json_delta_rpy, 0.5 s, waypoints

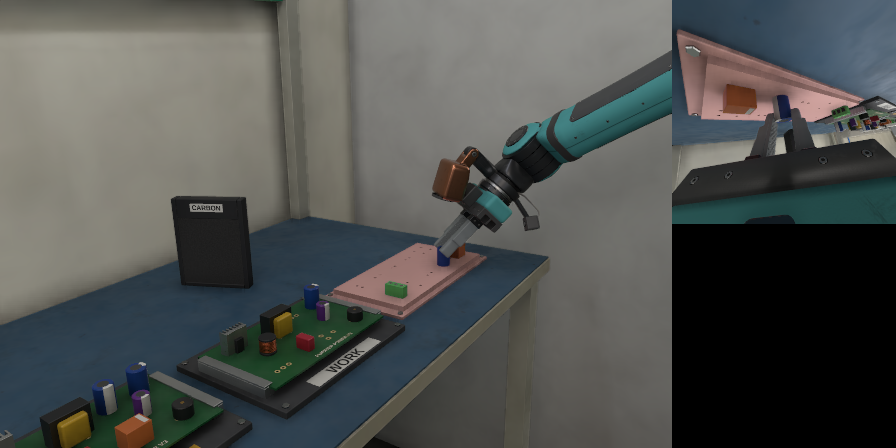R 620 -197 49, 61 35 -71, -50 87 0, 21. Camera 420 795 391, 36 -89 -28, -93 -37 -4

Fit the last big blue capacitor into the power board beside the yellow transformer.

{"arm": {"position": {"x": 1.2, "y": 1.5, "z": 21.9}, "rotation": {"roll": 0.1, "pitch": 0.1, "yaw": -1.0}, "grip": 0.14}}
